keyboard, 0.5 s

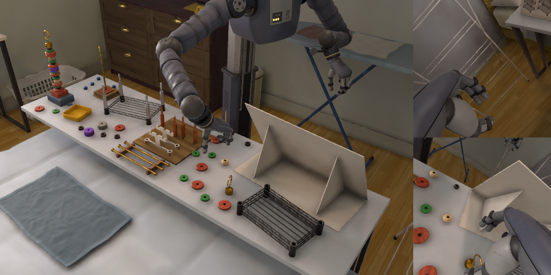R 36 805 1125, 0 100 0, 81 0 58, 77, tips 15 0 125, 24 93 126, 6 93 125, -10 40 66, -21 39 60. L 560 807 1539, 0 100 0, -59 0 81, 28, tips 15 -25 124, 24 -68 125, 6 -68 125, -10 -40 66, -21 -39 60. Base. Camera 982, 0 57 82, 100 0 0

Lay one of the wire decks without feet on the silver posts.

R> x1 B 135 3 3.1
